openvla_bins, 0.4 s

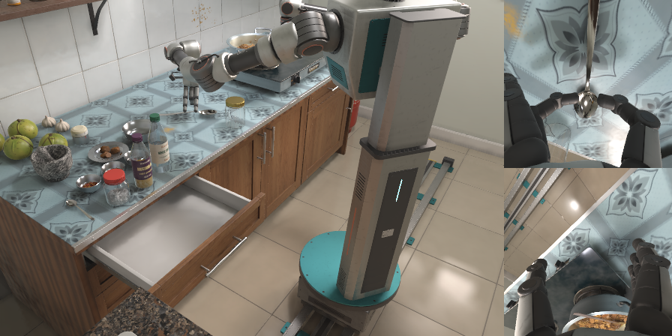R 151 -509 1891, -1 83 56, -95 16 -26, 126, tips 0 -75 145, 23 74 147, 0 74 147, -23 74 147. L -257 -291 1827, -2 83 56, 2 -56 83, 24, tips 0 22 129, 23 -102 130, 0 -20 130, -23 -102 130. Base. Camera 1608, 1 -83 -56

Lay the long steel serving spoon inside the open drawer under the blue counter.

128 128 128 128 128 128 255 128 128 128 128 128 128 128 128 128 128 128 128 128 154 144 128 127 127 48 128 128 128 128 128 128 128 128 128 128 128 128 128 128 128
